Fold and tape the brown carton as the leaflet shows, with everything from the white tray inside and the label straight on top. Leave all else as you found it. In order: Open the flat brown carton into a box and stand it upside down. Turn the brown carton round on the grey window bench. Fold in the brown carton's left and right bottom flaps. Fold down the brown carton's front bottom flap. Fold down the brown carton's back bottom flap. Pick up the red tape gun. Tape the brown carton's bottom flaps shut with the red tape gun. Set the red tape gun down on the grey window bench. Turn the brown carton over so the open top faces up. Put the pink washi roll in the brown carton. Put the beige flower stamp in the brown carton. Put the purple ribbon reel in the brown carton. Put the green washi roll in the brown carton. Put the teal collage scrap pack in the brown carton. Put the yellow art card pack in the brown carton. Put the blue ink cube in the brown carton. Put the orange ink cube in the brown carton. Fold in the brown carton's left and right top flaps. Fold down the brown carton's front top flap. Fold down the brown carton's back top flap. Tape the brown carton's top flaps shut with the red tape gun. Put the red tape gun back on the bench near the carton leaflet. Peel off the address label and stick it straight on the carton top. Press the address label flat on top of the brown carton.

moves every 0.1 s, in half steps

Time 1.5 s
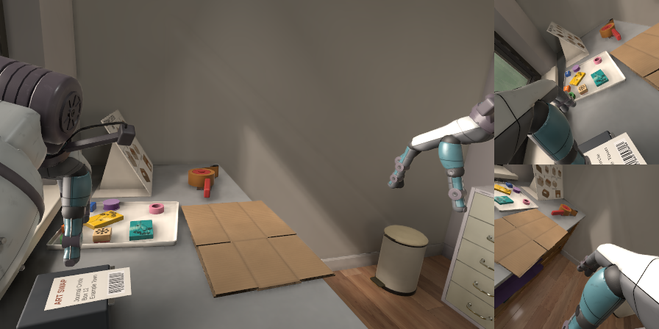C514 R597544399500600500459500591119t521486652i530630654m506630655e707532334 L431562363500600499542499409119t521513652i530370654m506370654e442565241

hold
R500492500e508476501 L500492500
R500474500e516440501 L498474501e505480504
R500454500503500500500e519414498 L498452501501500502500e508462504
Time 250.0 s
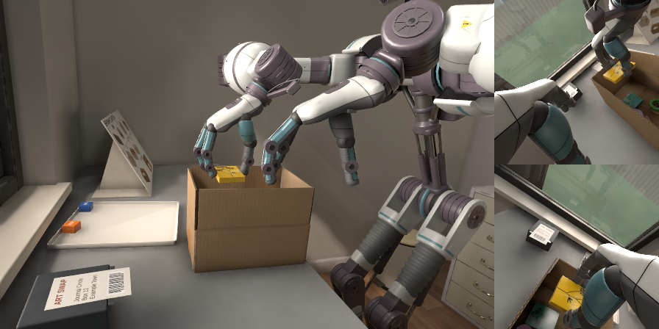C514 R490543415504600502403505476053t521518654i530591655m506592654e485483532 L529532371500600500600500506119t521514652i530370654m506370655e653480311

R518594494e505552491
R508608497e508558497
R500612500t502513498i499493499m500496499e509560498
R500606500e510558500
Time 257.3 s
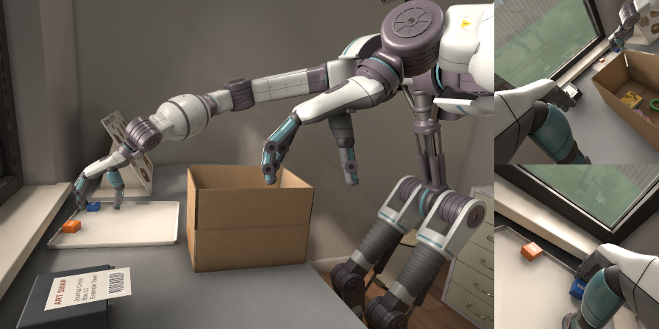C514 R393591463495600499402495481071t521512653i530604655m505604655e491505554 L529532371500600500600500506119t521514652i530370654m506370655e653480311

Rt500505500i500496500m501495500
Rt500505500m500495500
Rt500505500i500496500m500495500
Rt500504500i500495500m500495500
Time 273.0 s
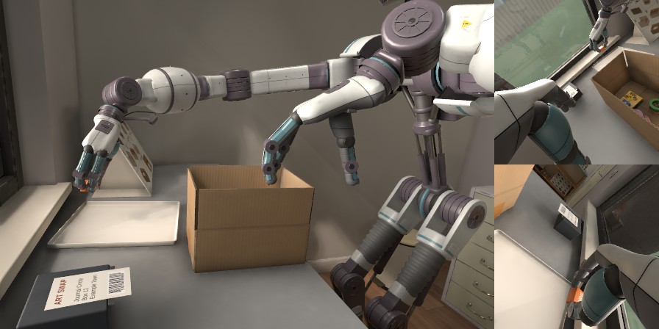C514 R403563434472596498506500400027t521533653i530581655m505581655e487496542 L529532372500600500600500506119t521514652i530370654m506370655e653480311

hold
L498500501
L496500501 B498501500
L493500500 B496502500
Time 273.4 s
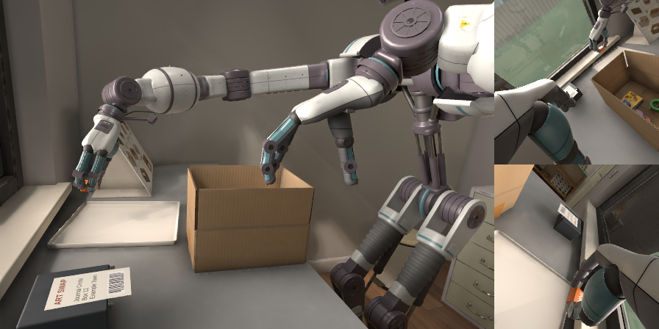C514 R404563434473596498506500400027t521533653i530581655m505581655e488496542 L529532372500600500600500506119t521514652i530370654m506370655e653481311

L492500499 B495502500
L490498500 B494503500
L485500504 B493503500
L481500505 B491504500
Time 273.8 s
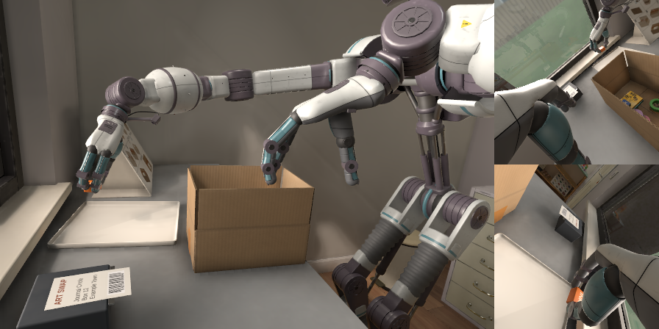C514 R406563433473596498506500400027t521533653i530581655m505581655e490496541 L529532372500600500600500506119t521514652i530370654m506370655e653481310

L480500503 B490504500
L477498503 B489505500
L475498504 B488506500
Rt502511498 L472500504 B487506500
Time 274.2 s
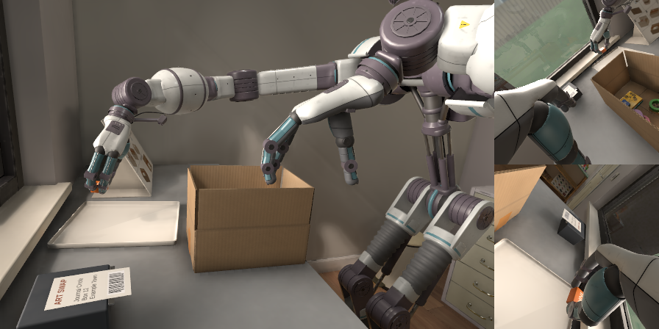C514 R411563433473596498506500400027t521533653i530581655m505581655e495496541 L529532372500600500600500506119t521514652i530370654m506370655e652483310

L471500502 B487506499
L470500503 B486506499
L468500504 B486507500
L468500504 B485507500
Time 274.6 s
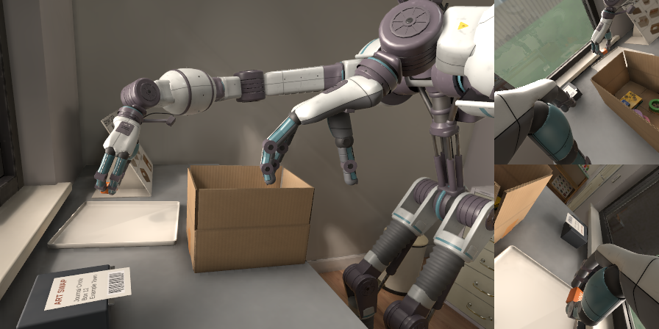C514 R418563433473596498506500400027t522533653i530581655m505581654e502496540 L529532372500600500600500506119t521514652i530370654m506370655e651485309

L468500502 B485507500
L468500504 B484507500
L466500506e467500503 B484507500
L466500506 B484507499
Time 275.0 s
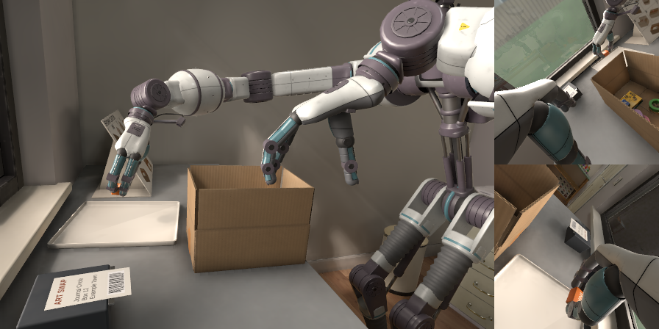C514 R425563432473596498506500400027t522533653i530581655m505581654e509496540 L529532372500600500600500506119t521514652i530370654m506370655e651486309

L468498504 B485507500
L468502504 B485507500
L468500502 B485507500
L470500503 B486507499
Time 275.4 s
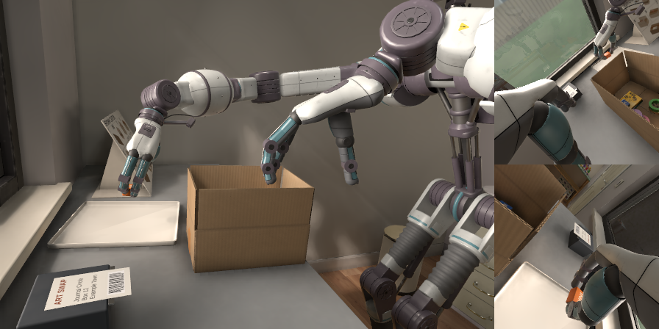C514 R432563431473596498506500400027t522533653i530581655m505581654e516496539 L529532372500600500600500506119t521514652i530370654m506370655e651488309

L474500505 B487506500
L474500505 B487506500
L475500504 B488505500
L477500503 B489505500
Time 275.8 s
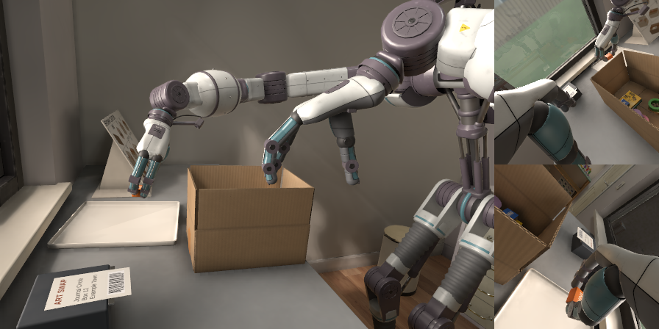C514 R438563431473596498506500400027t522533653i530581655m505581654e522496538 L529532372500600500600500506119t521514652i530370654m506370655e651489309

L478500501 B491504500
L481500502 B492504500
L484500502 B493503500
L487500503 B494503500
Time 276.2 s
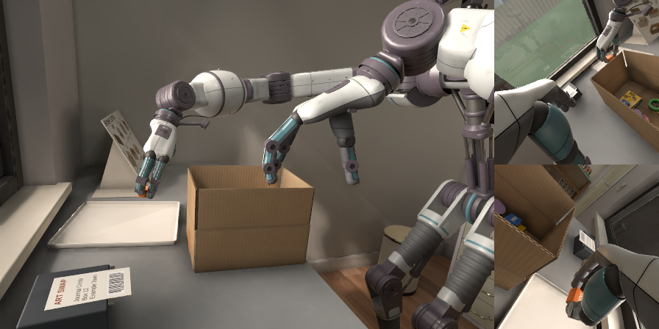C514 R442563430472596498506500400027t522533653i530581655m505581654e526496538 L529532372500600500600500506119t521514652i530370654m506370655e652490310

L488500501 B495502500
B496502500
L496500501
hold
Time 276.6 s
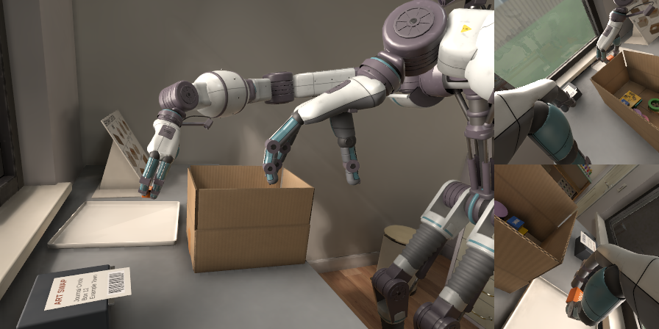C514 R444563430472596498506500400027t522533653i530581655m505581654e528496538 L530532372500600500600500506119t521514652i530370654m506370655e652490310

hold
hold
Rt500512497i499492498
hold
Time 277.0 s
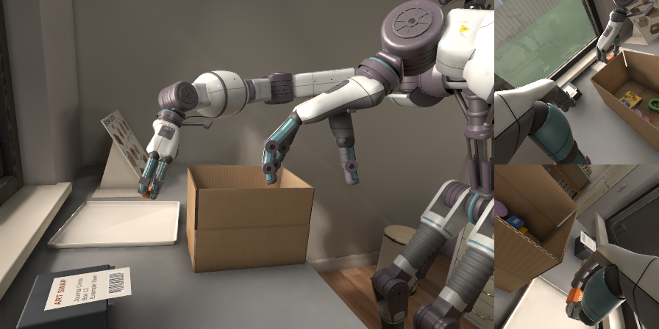C514 R443563430473596498506500400027t522533653i530581655m505581654e528496538 L529532372500600500600500506119t521514652i530370654m506370655e652490310

hold
hold
hold
R497484500499516498500
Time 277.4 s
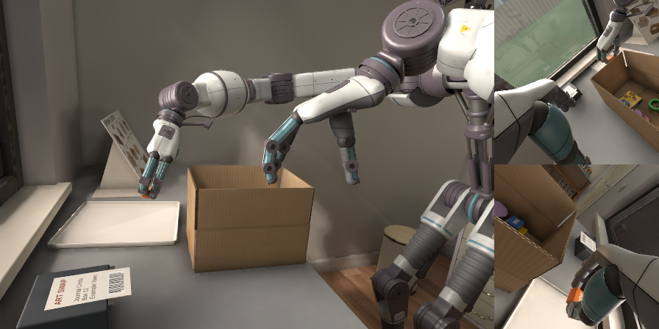C514 R443563430473596498506500400027t522533653i529581655m505581654e528496538 L529532372500600500600500506119t521514652i530370654m506370655e652490310

R494466499499532498500
R494454499499538498500
R494456499500538497500
R493458500500538497500e495450504
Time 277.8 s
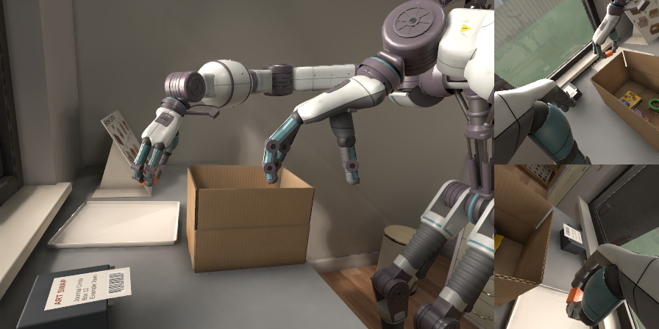C514 R442555430475597505481500402027t522533653i529581655m505581654e527489540 L530532372500600500600500506119t521514652i530370654m506370655e652490310

R492458499500538497500
R493458500499538498500
R493458500499538498500
R493458500499538498500
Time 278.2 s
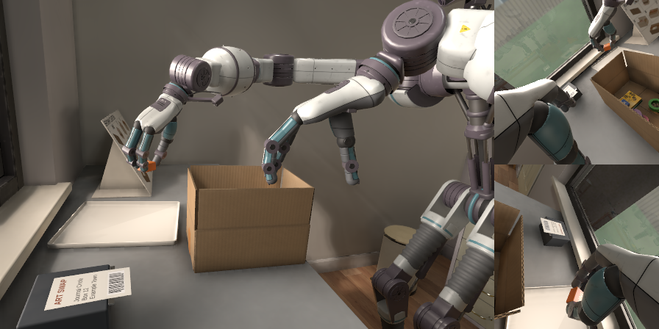C514 R441547431479597511454500411027t522533653i529581655m505581654e526480540 L529532372500600500600500506119t521514652i530370654m506370655e652490310

R496458498500538497500
R509464495500538497500e499460488
R527470492500538497500
R550478487500536500500
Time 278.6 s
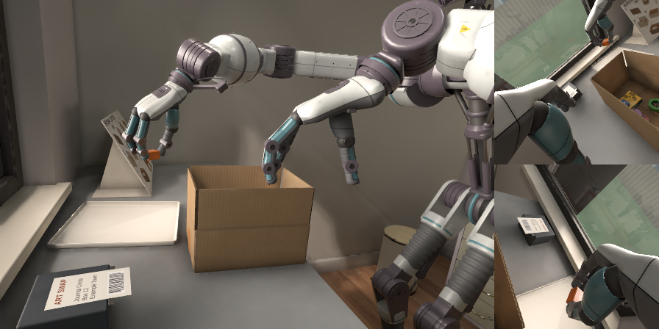C514 R444539430486598516429502429027t522533653i529581655m505581654e526472538 L529532372500600500600500506119t521514652i530370654m506370655e652490310

R572486482500534500500
R593494479500534497500e502476499
R603498476499534496500e500478490
R609498474500534497500e499482483
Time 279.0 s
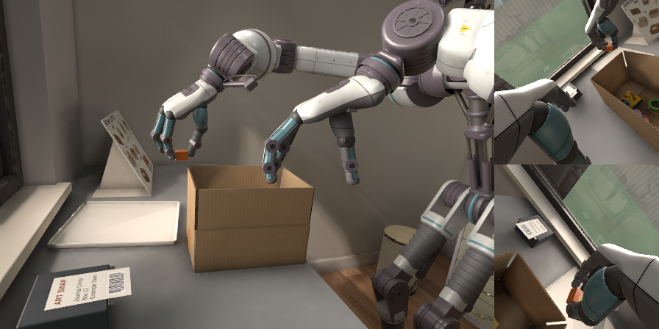C514 R461537426491598518416502446027t522533653i529581655m505581654e526468538 L529532372500600500600500506119t521514652i530370654m506370655e652490310

R610502473500534497500e499486476
R605508475500534497500e497494467
R594518478501530494500e498500464
R575538483502522496500
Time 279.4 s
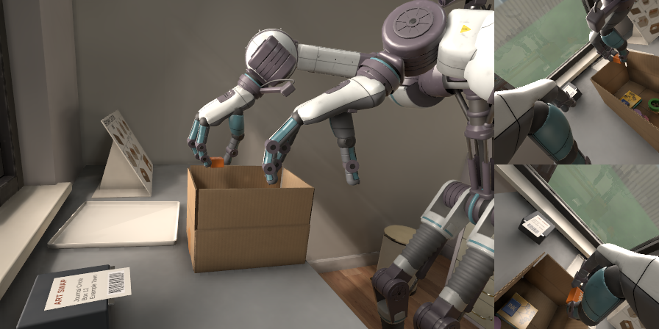C514 R485540421498598519405504470027t522533653i529581655m505581654e526466532 L530532372500600500600500506119t521514652i530370654m506370655e652490310

R553556487502516496500t500511497m501495498
R532588493502510496500e496544475
R513602497e498550484
R504608499e499556486
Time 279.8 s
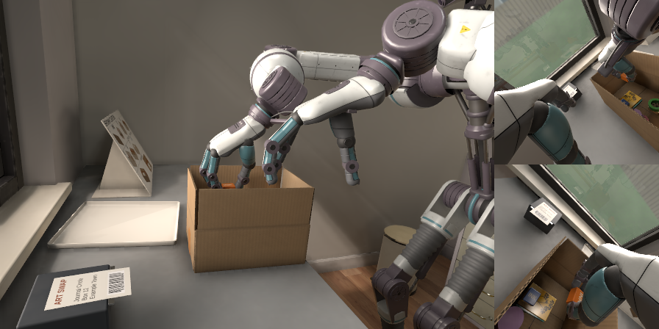C514 R491555420500598520403505476027t522533653i529581655m506581654e525474527 L530532372500600500600500506119t521514652i530370654m506370655e652490310

R502604499e502556486
R502596499e503552488
R500582500e503544490
R500568500e502538493
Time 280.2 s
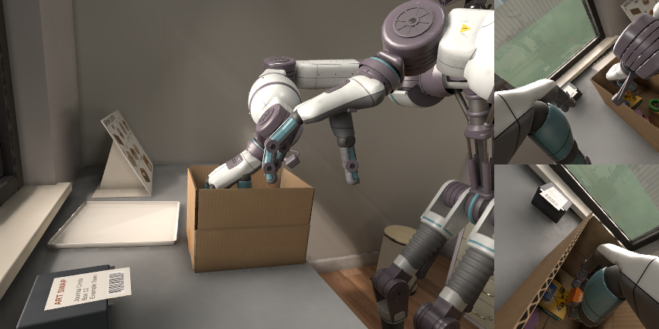C514 R491577420501598521403506476027t522533653i529581655m506581654e526485524 L529532372500600500600500506119t521514652i530370654m506370655e652490310

R500550500e502528493
R500526500498500501500
hold
hold
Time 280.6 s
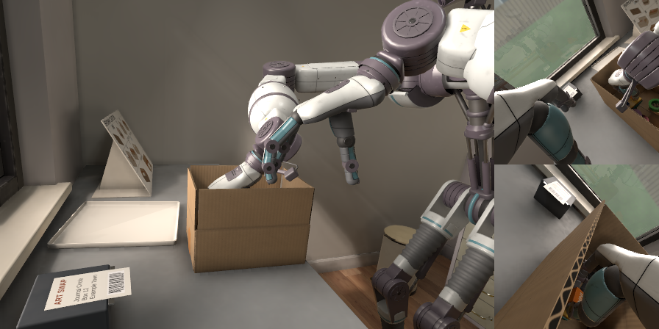C514 R491582420500598520403505476027t522533653i529581655m506581654e526489524 L529532372500600500600500506119t521514652i530370654m506370655e652490310

hold
R500498500t500509498i500494498m500497499 L500498500
R500496500t500503500i500498500m500499500
Rt500499500i500501500m500501500 L500496500
R500496500 L500496500
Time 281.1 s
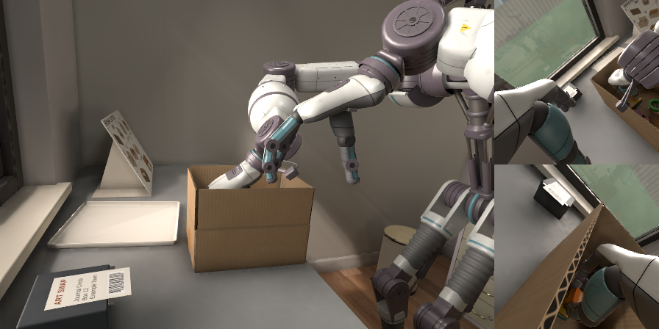C514 R491582420500598520403505476029t521532653i529581655m506581655e526489524 L529532372500600500600500506119t521514652i530370654m506370655e652490310

R500494500i500501500m500501500 L500494500
R500492500t500499500i500501500m500501500 L498496501
R500486500t500497500i500503500m500503500 L495504509500506500500
R501480502497500500500t500493500i500508500m500507500 L491512517499512498500
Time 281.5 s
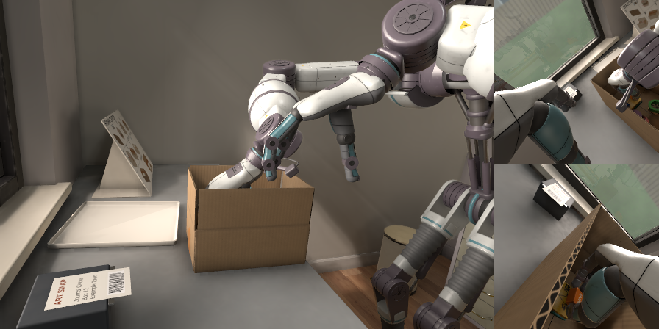C514 R491580420500598520403505476033t521530653i529583655m506583654e526488524 L529531373500600500600500504119t521514652i530370654m506370655e651490310

R504478502493500498500t500491500i500510500m500510500 L482514529499520498500
R505480504493500498500t500494500i500508500m500508500 L475512539500526497500
R504482505490502497500m500505500 L469512549499532496500
R505484504490502497500 L466512554498536497500
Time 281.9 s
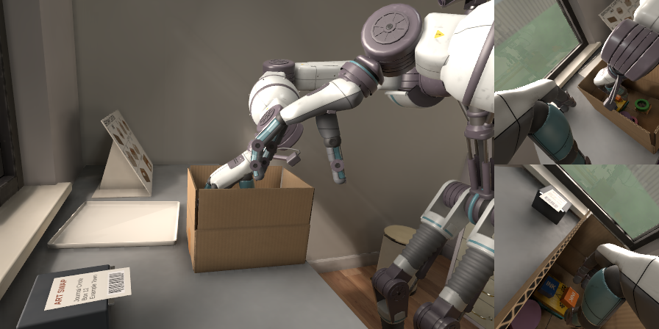C514 R492575420501599515403505476050t521522653i529593655m506593654e526487529 L524534380502600499599498486119t521514652i530370654m506370655e644492312

R505488504490500497500e501494524 L465512557498538497500e443504521
R505486504490500497500e501492524 L465512557499536496500e443504524
R505484504489500496500 L467512556500536497500e442506527
R506484505489500496500 L469516554500536497500
